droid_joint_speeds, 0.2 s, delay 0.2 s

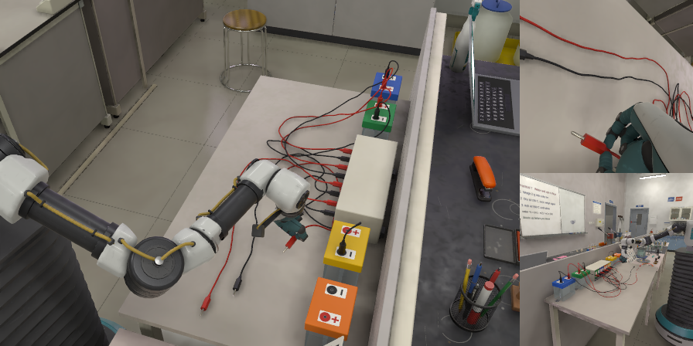R joints 12 61 83 69 -74 -84, 437 -595 77, 20 -48 -85, 39 84 -38, 0, tips 17 36 106, 19 54 107, 7 45 63, -10 43 56, -22 42 51. Torso joints 333. Base. Camera -303 -917 1019, 64 37 -67, 51 -86 0

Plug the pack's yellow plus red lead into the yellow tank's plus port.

[0.04, -0.14, 0.13, -0.73, 0.29, 0.63, 1.00, 0.000, 0.000, 0.000, 0.000, 0.000, 0.000, 0.000, 0.000, 0.000, 0.000, 0.000, 0.000, 0.000, 0.000, 0.000, 0.000, 0.000, 0.000, 0.00]
